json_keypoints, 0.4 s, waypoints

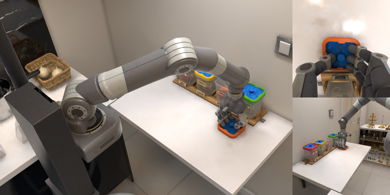R 626 -281 37, -1 0 -100, 7 100 0, 30, tips 0 -27 176, 30 26 178, 0 26 178, -30 26 178. Camera -301 -829 1193, 46 58 -67, 71 -70 -11
{"arm": {"points": [627.0, -281.0, 157.0, 624.5, -305.9, 36.9, 628.2, -255.9, 37.0], "thumb": [0.0, -27.5, 175.6], "index": [30.3, 26.0, 177.9], "middle": [0.0, 25.9, 177.8], "ring": [-30.3, 25.8, 177.7]}}

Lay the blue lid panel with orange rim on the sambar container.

{"arm": {"points": [626.6, -281.1, 153.0, 624.4, -303.0, 33.0, 627.7, -259.3, 33.0], "thumb": [0.0, -23.7, 175.5], "index": [30.3, 21.3, 178.0], "middle": [0.0, 19.3, 177.8], "ring": [-30.3, 19.1, 177.8]}}
